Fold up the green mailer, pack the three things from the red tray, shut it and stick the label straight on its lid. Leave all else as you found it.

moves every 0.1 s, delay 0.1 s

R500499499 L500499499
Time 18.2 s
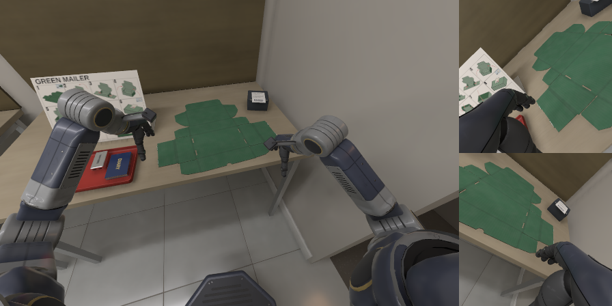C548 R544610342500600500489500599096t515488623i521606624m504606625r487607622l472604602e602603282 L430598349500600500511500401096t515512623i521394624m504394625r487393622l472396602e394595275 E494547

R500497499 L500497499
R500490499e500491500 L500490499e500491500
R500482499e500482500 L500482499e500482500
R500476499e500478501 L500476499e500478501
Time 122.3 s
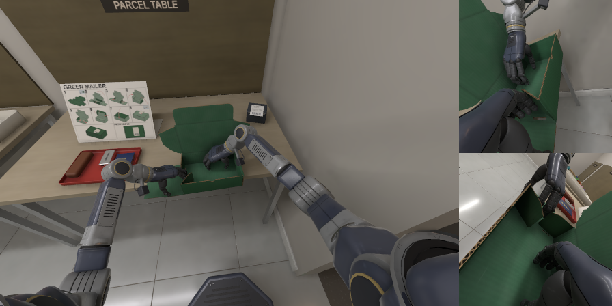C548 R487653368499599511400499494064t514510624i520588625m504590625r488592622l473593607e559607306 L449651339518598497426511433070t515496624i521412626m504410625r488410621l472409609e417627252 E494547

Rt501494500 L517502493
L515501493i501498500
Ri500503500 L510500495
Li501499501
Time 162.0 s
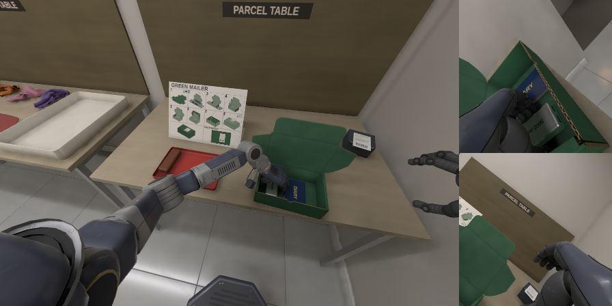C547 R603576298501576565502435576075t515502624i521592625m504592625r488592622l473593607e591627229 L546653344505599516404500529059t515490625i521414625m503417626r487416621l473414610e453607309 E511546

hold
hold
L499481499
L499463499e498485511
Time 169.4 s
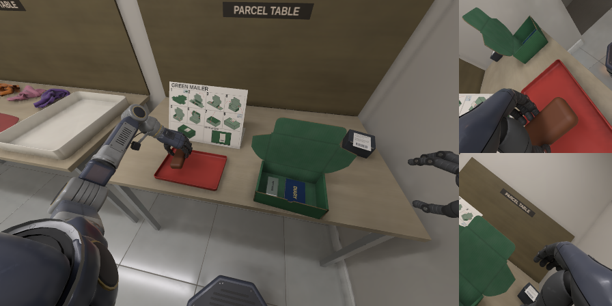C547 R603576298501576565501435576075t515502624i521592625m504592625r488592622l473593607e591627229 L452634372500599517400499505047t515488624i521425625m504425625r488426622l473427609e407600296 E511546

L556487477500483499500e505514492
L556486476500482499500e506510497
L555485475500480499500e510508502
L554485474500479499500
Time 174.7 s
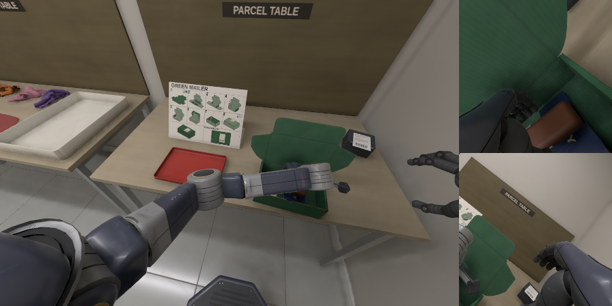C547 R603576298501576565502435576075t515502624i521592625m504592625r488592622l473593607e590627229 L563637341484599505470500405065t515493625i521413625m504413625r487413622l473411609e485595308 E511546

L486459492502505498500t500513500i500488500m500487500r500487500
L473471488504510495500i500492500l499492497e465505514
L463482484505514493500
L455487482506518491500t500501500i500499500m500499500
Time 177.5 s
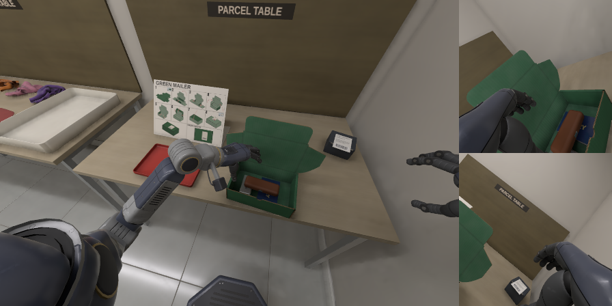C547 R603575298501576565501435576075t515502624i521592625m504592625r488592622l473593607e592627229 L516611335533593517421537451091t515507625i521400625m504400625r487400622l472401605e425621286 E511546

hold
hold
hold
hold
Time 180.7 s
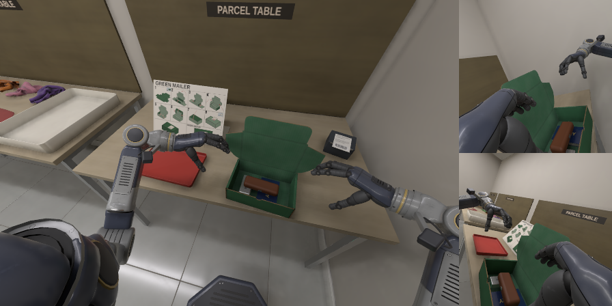C547 R569603311444578529458444571092t515493624i521600625m504600625r487600621l472600605e593626222 L488603339562578489424557469091t515507625i521400625m504400625r487400622l472401605e422624279 E511546

Re523481480
Re523479481
Re523476482
Re524473482
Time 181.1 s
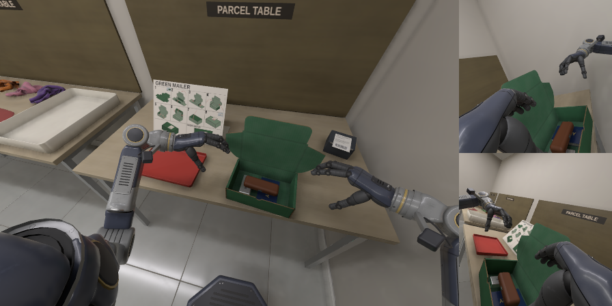C547 R569603311444578529458444571092t515493624i521600625m504600625r487600621l472600605e603616213 L488603339562578489423557469091t515507625i521400625m504400625r487400622l472401605e422624279 E511546

Re518478487
hold
hold
R505486521502497504500 L507486519499503495500
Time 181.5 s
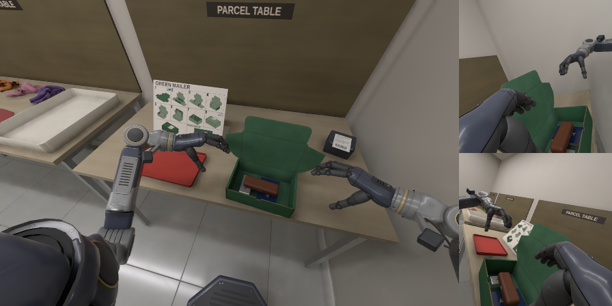C547 R569603311444578529458444571092t515493624i521600625m504600625r487600621l472600605e607611209 L488603339562578489423557469091t515507625i521400625m504400625r487400622l472401605e422624279 E511546

R511472542505493508500e525487549 L516472540498507491500
R513470552505492510500e523483557 L520469550499508490500
R513473552505493509500e515483557 L521472550499507490500
R511476548505494508500e509484553 L520476545499505491500
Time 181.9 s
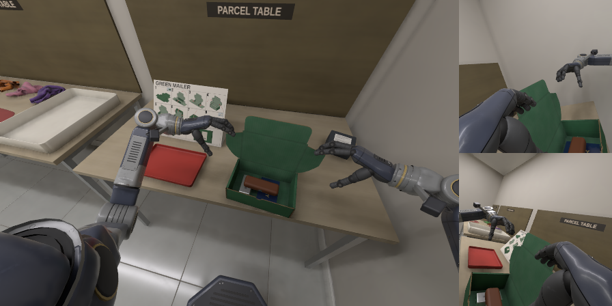C547 R573592329433569527459435564092t515493624i521600625m504600625r487600621l472599605e616604233 L495592356569569480428565475091t515507625i521400625m504400625r487400622l472401605e425610300 E511546

R508481542504496506500e503485548 L520482538499504493500
R499493532503498504500e498492536 L520494524500502495500
R490505522502499502500e494500523 L521505511
R483513515501500501500e492506514 L521513502500500499500
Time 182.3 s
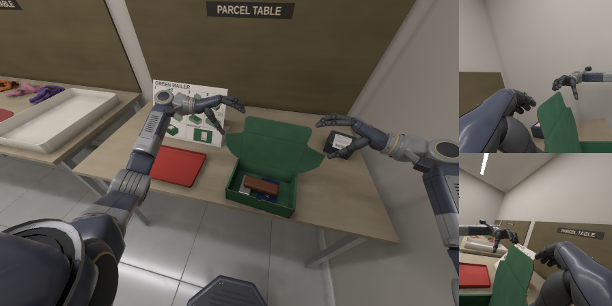C547 R575586346426562526461429558092t515493624i521600625m504600625r487600621l472599605e616600248 L505586370574562475433571478091t515507625i521400625m504400625r487400622l472401605e433601310 E511546

R480515511e492507510 L521516497
R479517509 L521518495
R481516509 L519516495
R488509505 L512510496
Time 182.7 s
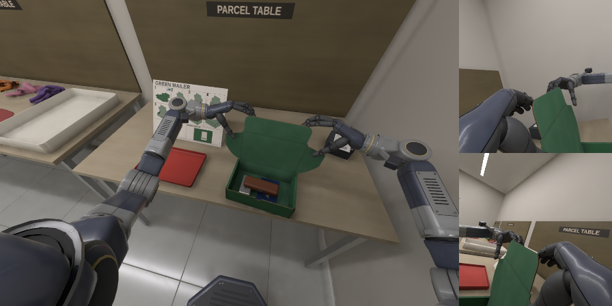C547 R566593352426561526461428558092t515493624i521600625m504600625r487600621l472599605e613604252 L515594370575562475433571478091t515507625i521400625m504400625r487400622l472401605e438604310 E511546

R496503501
hold
hold
hold
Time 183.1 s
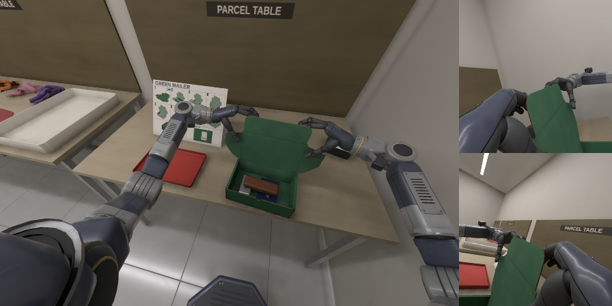C547 R565595353426561526461428558092t515493624i521600625m504600625r487600621l472599605e612604252 L517595369575562475433571478091t515507625i521400625m504400625r487400622l472401605e438604309 E511546

hold
hold
L499499499
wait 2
R499498498509493498500t500504501i500498500m500499500r500498500l500499500 L498498498509507496500t500498500i500502500m500501500r500501500l499500500
R498498496518486495500t500511502i500494501m500497500 L498498496517514492500t500487502i500507501m500504500r500502500l500501500
R496499493521485493500t500505501i500498501m500498500e495496517 L498498493521515492500t500497500i500502500m500501500
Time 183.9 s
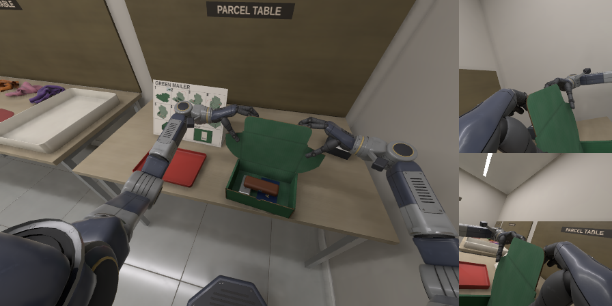C547 R565595353425561527456424548088t515495625i521598625m504599625r488599621l473597606e610604256 L516595369575561475435576490088t515505625i521402626m504401625r487400622l472402606e441601312 E511546

R495499489521486492500t500513501i500493501m500495500r500498500l499501500e498495512 L497499489522514493500t500487501i500507501m500505500r500503500l501500500
R495500487521486490500t500529499i500485501m500492500e499494510 L496500486523513495500t501473500i500515501m500509500l499498499
R495502487520487487500t501544494i500476500m500488500r500496500l499500500 L496502486524512498500t501458495i500523500m500513499r500503500l499500500
R495504489519489484500t500538491i500477499m500488499 L497505488525511501500t499463492i500522499m500511499
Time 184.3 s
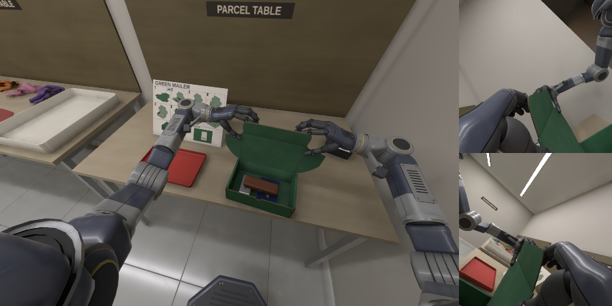C547 R563595348428562530438422511059t519517626i520590627m504592625r488597621l472597606e610602260 L515595365576562480444578529059t520484627i520411627m504409625r487403622l473405607e443598314 E511546

R495506491518490482500t498520493i501484498 L498506490525510504500t498479492i501516498m500509499r500505500l500501501
R495507493516492480500t496498500i501495499m500498500l500499500 L498507492524508507500t495502499i501506499m500503500e494492504
R495507494513494478500t494486503i501496499m500497501r500489501l500490503 L498508493524506509500t495510502i501503500m500499501e490494502
R495508495510498476500t494470503i502507499m500504501r500493500l500494502 L499508494523502511500t495514503i501500500m500496501l500501500
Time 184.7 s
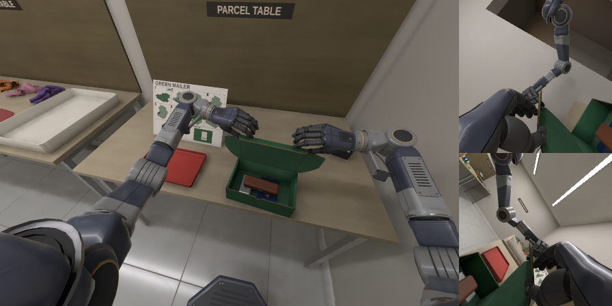C547 R562598345442571539420443484029t520537622i519579626m504583625r488594621l472594607e612598261 L514598361570571495446557561028t520464621i519421626m504419624r487408622l473407608e440596315 E511546

R496508497509501476500t495479502i502500499m500497500r500488500l500492502e511485496 L500509495522499513500t496516502m500501500r500508500l500508502
R497509500507504476500t495474500i502506500m500503500r500499500l500499500e512483495 L502510497520496515500t497523502i502494500m500498500r500505500l500505501
R498507501505506477500t495483499i502502500m500501500r500499500l500498500e510482498 L503508498518494516500t498514500i502500499m500502500r500508500l499506501
R499501500501506479500t496481498i502507500m500506500r500506500l500504499e509477504 L502502499514494517500t499515500i502493499m500495500r500497500l500499500
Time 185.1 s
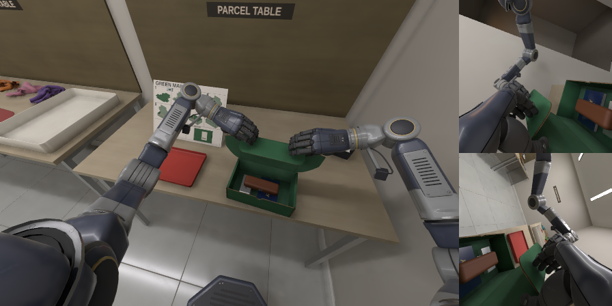C547 R561602345471582549404477482058t516510624i521584625m504583625r488584622l472586609e617591259 L514602361554582521436523573053t516485625i520417626m504417625r487414622l473413609e436596314 E511546

R499496500496505481500t497487499i501506500m500505500l500504500 L500497499509494517500t500506500i502496500m500497500r500498500
R499493500494505483500t498488499i499506500m500507500r500506500l500506499 L500494499506494518500t500508500i501491500m500492500r500493500l501495499
R499493500494505484500t499491499i499505500m500509500r500506500l500505498 L500493500504495517500t500503500i500496500r500497500l500499500
R500494500495503489500t500495499m500509500r500505500 L500495501503498512500t500506500i499495500m500490500r500494500l500496499
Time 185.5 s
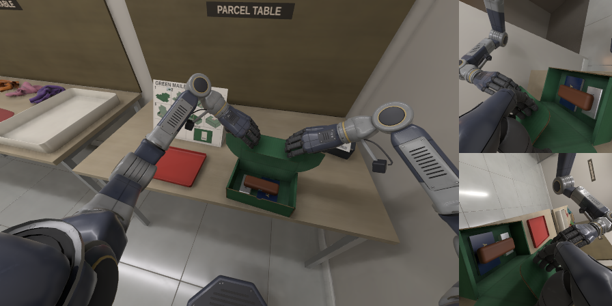C547 R562600345499589546401505490082t513493623i521591625m504590625r488590622l472592608e620578264 L514600362528589536427495568070t515495624i522409625m504411625r487411622l473410609e436588318 E511546

R501497501497500494500t502503501i500504500m500510500r500506500l500505498 L500497501502501507500t500504500i499498500r500496500l500496499
R502498502498497498500t502506502i500503500 L500499502500503503500t500506500i500496500m500490500r500494500l499493497
R502500502499495500500t502496499i500503500r500505500l499507497 L499500503499504500500i500497500m501493500
R502500502500495501500t501501501i500504500m500501500 L499501503500505499500t500505500i500495500m501491500r500495500l499495498
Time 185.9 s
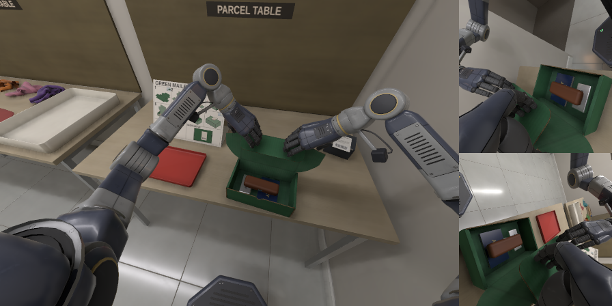C547 R563599346506591542401512488089t515494624i521596625m504601625r487597622l472597606e618575267 L513599363521590537430487570083t515501624i521405625m504402625r487404622l473405607e438584320 E511546

R502500502500495500500t500499500i500505500m500502500r500504500l500503498e498498504 L499500503500505499500t500504500i500496500r500496500l500495498
R502500502500495500500t500501501i500504500m500502500r500504500l500502499e498495505 L499500503499505500500t500505500m500492501r500495500l500494497
R503500502500495501500t500498500i500503500m500503501r500504500l500503498 L500500503499505500500t500504500i500495500r500495500l500496498
R503501501500495501500t500497500i500503500m500504501r500504500l500504498 L499500503500505499500t500504499i500493498m499498500r500495500l499496498
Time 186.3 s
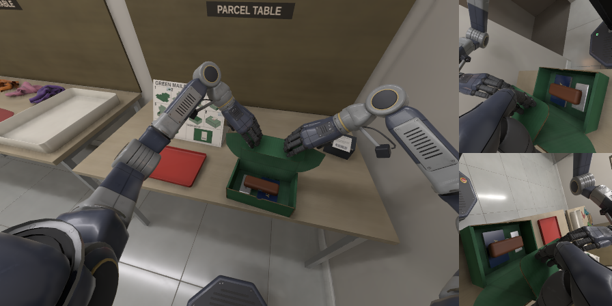C547 R564599347502591542403511480095t515492624i521602625m504603625r487602622l472600605e618574269 L513599364524591534435489575096t515508624i521400625m505392625r487399622l473400605e440583320 E511546

R503502501500496502500 L499501503499505497500t500504499i500493498m499501500r500496500l499496498
R504505501501497509500t500497499i500502499m500504500r500503500l499504498 L497505503495503492500i500495498m500502500
R504509500502499517500 L496508503491500486500i500499500m500502500
R504511498502502520500i500503499m500501500 L495510501489498483500i500501501m500503500
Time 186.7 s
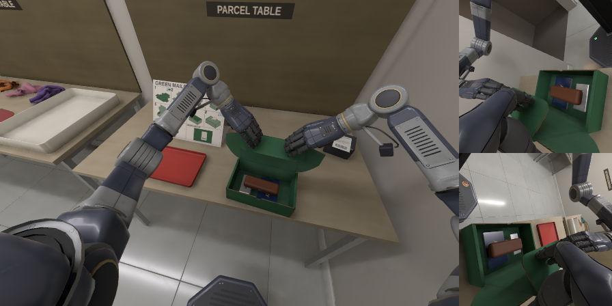C547 R566601347489590543403501475096t515488623i521603625m504608625r487607622l472604603e617581267 L513601366534590528439499579096t515512623i521392623m504391625r487394622l472396603e440586320 E511546

R503510497501505519500t500503501i500501500m500498500r500497500l500499501 L495510499489496484500t500498501i500504502m500505501r500502500l500501501
R500507494499508512500m500495500e500520484 L495506495492492490500t500495501i500503501m500502500
R497503492497511506500t502502501i500496501m500494500r500496500l500498501e503510484 L496503492494489497500t501479505i500510503m500506501r500504500l500503502e487515490
R496503491496512503500t503499500m500495500 L497503491495488501500t503460504i499520505m500512501
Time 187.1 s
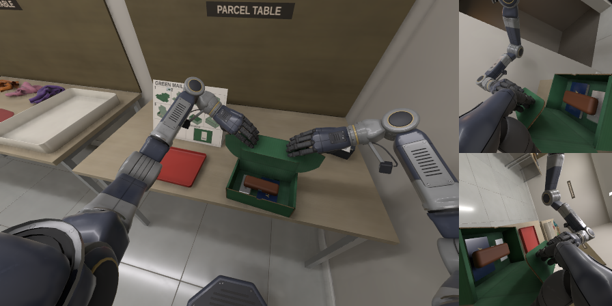C547 R566603346473585545404478483096t512489623i521605624m504605625r487604622l472603603e617590259 L511603364549585519434522572096t512511623i521395624m504395625r487396622l472397603e436594315 E511546

R496503491496512502500m500495500r500496500 L498503491495488501500t504449500i499527504m500517500r500505499l501504502
R497503493497511503500t504500500i500497500m500499500r500496500 L500504492496489500500t504459496m500515500r500504500
R497503494498510504500t504518504i499491502m500496500r500495500l500495502 L501504494497490499500t504473494i499516501m500512500r500504500l500503501
R497502495499509504500t504537505i499482503m500492501 L502502494497491499500t506467484i500526492m500530497r500511500l500507503
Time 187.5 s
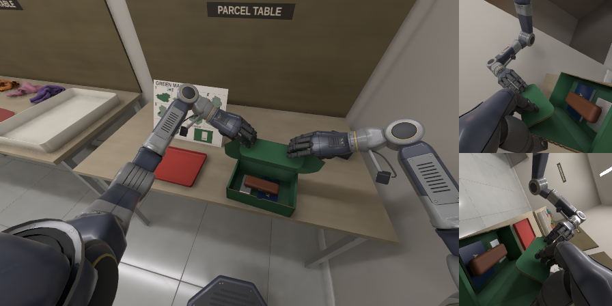C547 R565604343477586545403475500096t511489623i521599626m504601625r488601622l472601604e619594253 L510604361546586522424527559046t513474627i521420629m504405625r487400621l473403606e432600311 E511546

R497502495499508505500t505552499i499473500m500485500r500493500l500494503 L502502493497492498500t504477489i500517494m500524498r500512501l499508503
R495502495500508505500t505544497r500494500 L502502494498492498500t503493495i500503496m499516499r500510500l499503501
R493501496500507505500t504530493i500488497m500491499r500495500l500496502 L502502494498492498500t501509501i500492500m499509499r500514500l500512501
R492499496500506505500t505535483i500472492m500469496r500488500l501490502 L502502494497494497500t501525504i501482502m499497501r500507500l500503500
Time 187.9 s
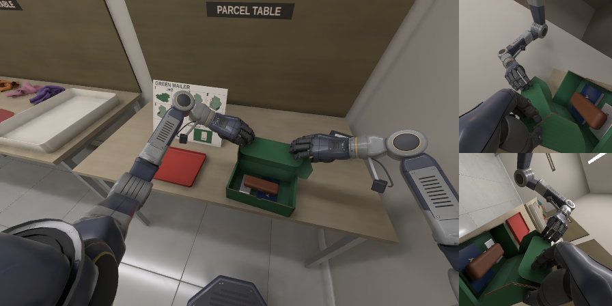C547 R564605341478585547406469512035t514530626i520572626m504588625r488595621l472595607e617598248 L510604359547585524419532548017t514462621i520436624m504423625r487412622l472411609e430605306 E511546

R494498497501505506500t503523489i500477494m500475498r500485500l500489502e498507492 L502501495497495496500t501519504i501491501m500500501r500510500l500509500
R494499498501504506500t502508495i500494499m500486499r500491500l500494501 L502500496497496496500t501523502i500487501m500491501r500498500l500497500
R494500498501504506500t500492501i500507501r500490500l499493501 L501500496497496495500t501511500i500497500m500498500r500501500l500501500
R493500497500504506500t500474504i501521503m500511501r500499500l500498500 L501499495497497495500t501512499i500493500m500494500r500494500l500495499
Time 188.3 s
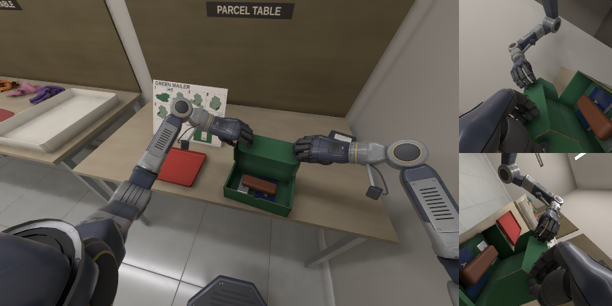C547 R562604340474583550410461518007t515541621i520557623m504568625r488580622l472584609e616602244 L511605358551583523417539541055t514490625i521420626m504420626r487420622l472417610e430610303 E511546

R494500498500503507500t500482504i501513502m500503501r500492500l500490500 L501499496496497494500t502504499i500499499m500499499r500498500l500499499
R496501500498501510500t501478502i500514501m500512502r500503500l500501500 L501500497493499492500t502500500m500499500
R496501501497500514500t501490500i500503500m500505501r500499500l500499500 L502500498489501491500t502500500i500504500m500504500r500504500l500504500
R496501502496499517500t501490499i500505500m500508501r500504500l500504500 L503500499487501490500t501492501i500502500m500501500r500506500l500506500
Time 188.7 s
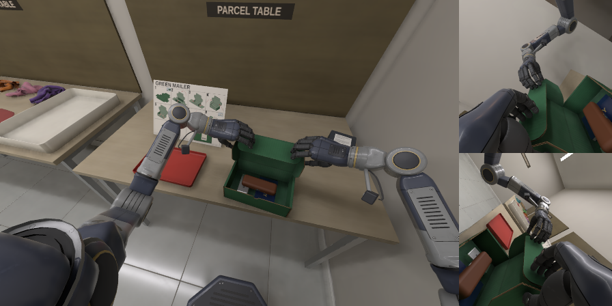C547 R560604340464579550417449521047t514514625i521576626m504576625r488577622l472579610e613607243 L512604357559579518421551534064t514498624i521419625m504418625r487418622l472416609e432613301 E511546

R497501502496498516500t501496499m500505500 L503500499487501490500t501489501i500502500m500501500
R497500501497499510500t502499500 L501499499492501493500t501488501i500502500m500501500r500503500l500503500
Rt502509500i500495499m500498499r500494500l500494499 Lt502492500i500502500m500503500l500502500
Rt501512500i500494499m500495499 Lt501493500i500503500r500502499l500502500
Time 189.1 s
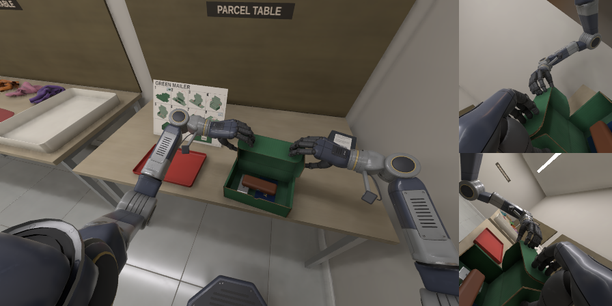C547 R559604340449573546427435522058t514507624i521578626m504583625r488579622l472581610e609611243 L514604356568573505429565527055t514491625i521422625m504420625r487423622l472422609e434614299 E511546

Rr500498500 Li500503500m500504500l500503500
Rm500498500r500497499l500499500 Lt500493500i500503500m500505500l500503500
R499500500499502501500t500504500 L501499501499499500500t500495500m500503500
R498496506496510504500t500499500i500501500m500499500r500499500e500501495 L501496508494492499500t500499500i500499500m500500499l500499500
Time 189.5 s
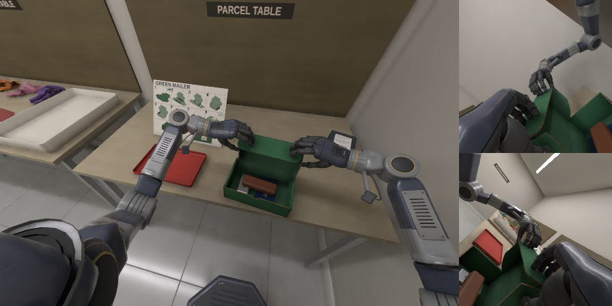C547 R559604341449573546427435523047t515514624i521574625m504579625r488577622l472575609e609611243 L514604356568573505428565527050t515488625i521425625m504422626r487425621l473425609e434614300 E511546

R498493511492518507500t500498500m500501500r500500501e501501493 L501493514489486499500t500501500m500499500
R498491512490520509500t501497500i500503500m500502500r500503501l500502500e503498495 L502491515487485500500t500502500i500497500m500498500r500498500l500497500
R498491512488517510500t502501500i500501500m500501500r500501500l500501500 L502491514485486501500t500499500i500499500m500499500r500499500l500499500e496495504
R500494511485511510500t502501500i500501500m500502500r500502500l500502500 L502494512482490503500t500500499i500498500m500498500r500498500l500498500
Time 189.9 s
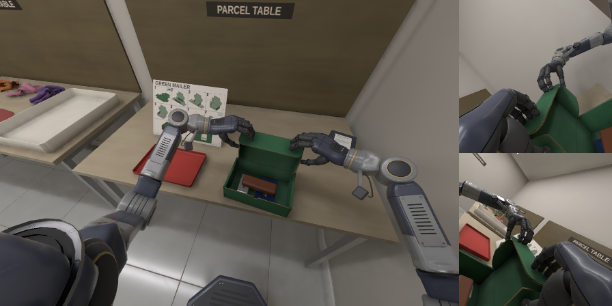C547 R558601345453574548443433547053t513509624i521576625m504580625r488578622l472576609e611610241 L515601362567574506426567501055t515492625i521423625m504421625r487424621l473423609e433614300 E511546

R502499508483505510500t502498500i500505500m500505500r500505500l500505500 L502499509481496503500t500503500i500496500m500496500r500496500l500495500
R501505503486495510500t502497500i500506500m500504500 L501505503483505502500i500496500m500496500
R499509497491487510500t503498500 L499510497487513499500l500498500
R496511491496483509500i500501500 L497512490492517496500t501500500
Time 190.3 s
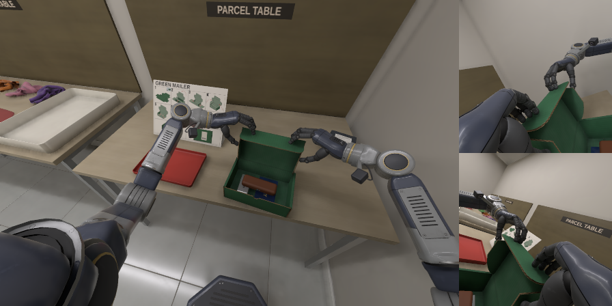C547 R559601348442575532453437562062t514506624i521581625m504585625r488584622l472580609e612607246 L515600365565575486424563484063t514495625i521419625m504415625r487418621l473418609e435608306 E511546

R492513486500481507500i500499500 L496514484496519494500t502498500i500501500m500501500r500500501l500498500
R490515485502482505500m500497500r500495500e493505509 L496515482498519495500t501492500i500504500m500504500l500502500
R490516485502483503500t501503500i500499500m499496500r500493500 L496516482499518496500r501502501
R491516485503484501500m499495500r500491500 L496516483501516497500t500492500m499505500r501501500
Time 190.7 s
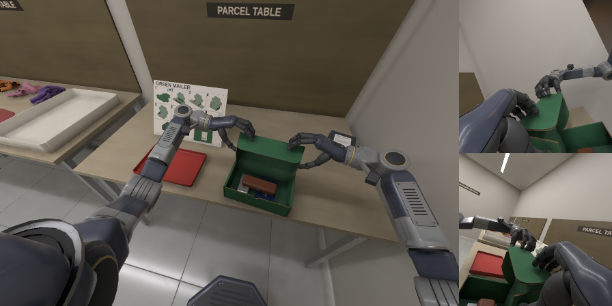C547 R557603341428567518446430547065t516504624i521581625m505587625r487588622l472581609e609610250 L513603358565567465428570501062t516494624i521421625m505412625r487414622l473419609e439606310 E511546

R491515485503485500500i500503500r501496500l500505500 L496515483503515498500r501501500
R491517483504486496500t499504501i500504501m498495501 L495517481506514500500t499496500i500498500m498505500l500498501
R490519481505487493500t498504501i500504501l500506500 L495519480508512502500t499499500i500494500m498503500r501500500l500494501
R490521482506489489500t498505501r502498500 L495521480511511504500t499501500i500492500m498502500l500492500
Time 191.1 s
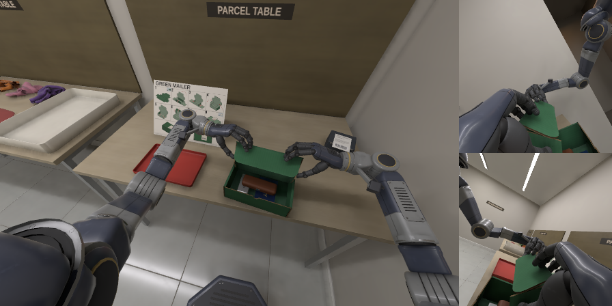C547 R554608333426567507437428529066t517505624i521584625m506587625r486586622l472586609e607611251 L509609350560567456434572520059t516491625i521422625m507412625r487413621l473419610e440606310 E511546

R491522483506490487500t498504500i500502500m497497501r502499500l501500501e505496498 L495522482513510506500t500502500i500493500m498501500r501499500l501496500e493503496
R492522484506492485500m496498501r503500500l500501500 L495522483515508506500t500501500l500497499e490505494
R493522484507493484500t499502500i500502500m496500500r503502500l500502500 L494521484516506506500t500501500i500497500m497499501r501499500l500497499
R494521485508494484500m496501500 L494520484516505506500m497498501
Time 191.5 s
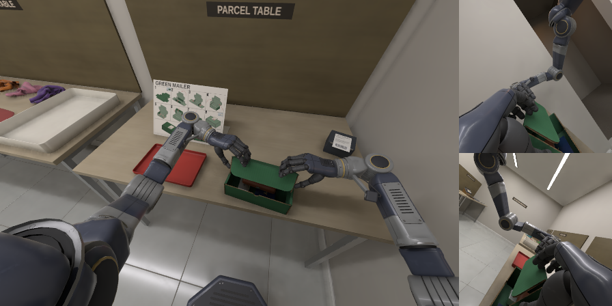C547 R551618325439579505422439513065t514506625i521586626m506585626r486586621l473588610e609610248 L506618342549579464433561542067t515496624i521413625m506413625r487412621l473412609e436608306 E511546

R495519487508496486500t500501500m495501499r503501500 L495519486514504505500t500499500m497498501l500499500
R497512492505498492500t501500500 L497512492509502503500t500499500m497499500
Rt501499500m497500499r502500501
Lr501500501
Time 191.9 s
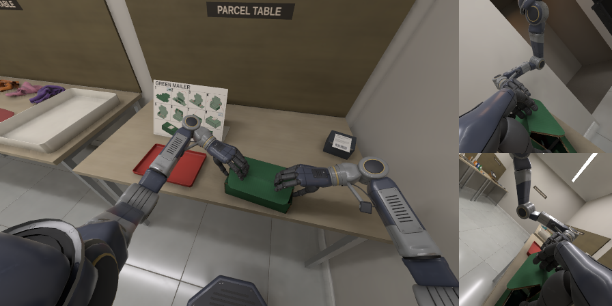C547 R550624322452587510413451504066t515507625i521587626m502587625r489588621l472590609e609611246 L505624339543587476432548555068t515495624i521412625m503411626r487411621l473410609e434611303 E511546

hold
Rr500499500 Lm500501500
Rm500499500 Lm500502500
hold
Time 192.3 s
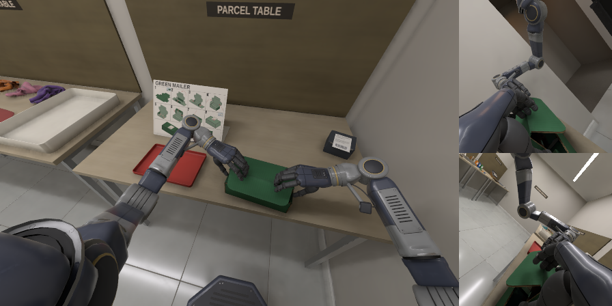C547 R550624321452587510413451504066t515506625i521587626m502588625r489589622l472590609e609611246 L505624339543587476432548555069t515495624i521412625m503410626r488411622l473410609e434611303 E511546

Rr500499500 Lm500502499
Rm501500500r499499500 Lm500503499
R503493497 L497492499t500501500i500499500m501501499r500499499l500498499
R510477493r499500499 L491475499500499501500
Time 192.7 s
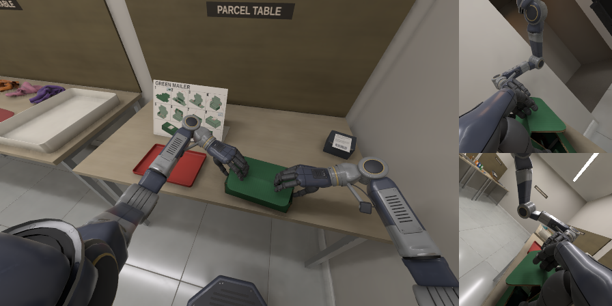C547 R550624321452587510413451504066t515506625i521587626m503588625r488588622l472590609e609610246 L504624339543587476432548554068t515495624i521412625m503412625r488411622l473410609e434611303 E511546

R519466488m501500500e514485495 L490463498500495502500i500499500m501499500
R529467484e516483491 L496463496499488505500m500499501l499500500
R537476486499501499500t500502500m501499500r500499500l500497500e513485491 L505468494497480508500
R541486495499502497500t501516499i499493500m500495500r500497501e512484496 L513472493496472510500
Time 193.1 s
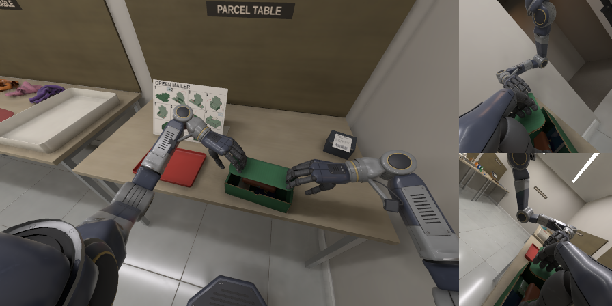C547 R561611316452587510413452504066t515506625i521587626m504588625r488588621l473590609e615604242 L502610338540589480422545544069t515496624i521411625m504411625r488410621l472408608e430609303 E511546

R538496510498504493500t500502500i500499500m500499500l500498500 L518476493495467512500
R529507530496507488500t501518498i500489499m500493499r500498500 L519479493495466513500e493495501
R520514545496510485500t499494500i500501500m500499500 L520482494495467512500
R516517552496511484500i500502500 L519486496495466512500
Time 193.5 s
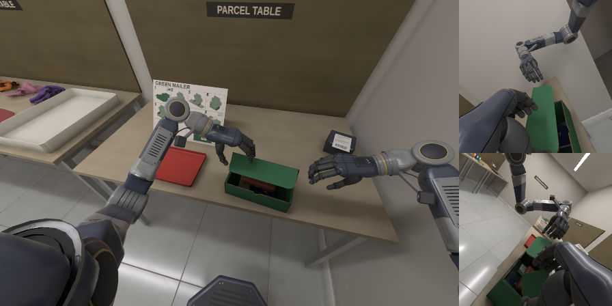C547 R576611325465593510408464514046t516520624i521580625m504582625r488585622l473587609e619595249 L510600336529595492404529498070t515496624i521411625m504411625r488410621l472409608e427608303 E511546

R514519554496511483500e498473541 L520491497496466512500
R512519553496511483500t500496500m500501500e493473543 L522496498496466512500
R506520550497510484500e487478541 L522499500495466512500
R495521544498508487500 L521500501495466512500
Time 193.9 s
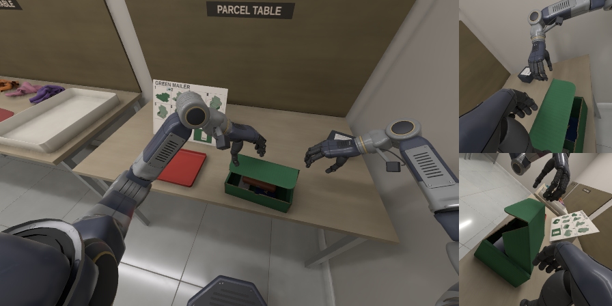C547 R583620348490599506406488531059t515510624i521584626m504584625r488585621l473587609e616584267 L519597335513599496415509449070t515496624i521411625m504411625r488410621l472409608e434598312 E511546

R481523537499506491500 L520500500496468512500
R466525531500503495500 L518500500497472510500
R458526523 L512499500498479507500
R457526516e478508519 L505499499
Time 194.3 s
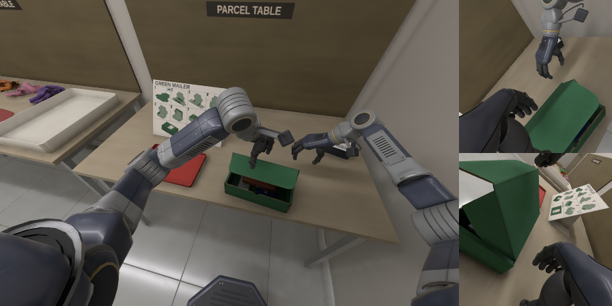C547 R574630364501600504407499537060t515509624i521584626m504584625r488585621l473587609e605584280 L527597336499600493446494416070t515496624i521411625m504411625r488410621l472409608e449588320 E511546

R463524509 L500500499500498501500
R472521502 L498500499
R481516497
R491507497
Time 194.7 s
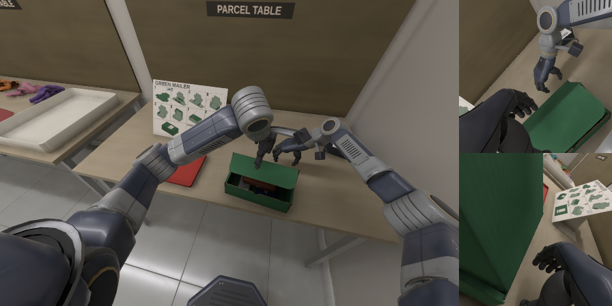C547 R560641367502600505407500537060t515509624i521584626m504584625r488585621l473587609e601588283 L527597336497600493450492414070t515496624i521411625m504411625r488410621l472409608e451587320 E511546

hold
R500499499
hold
R499499497 L499506499505500498500
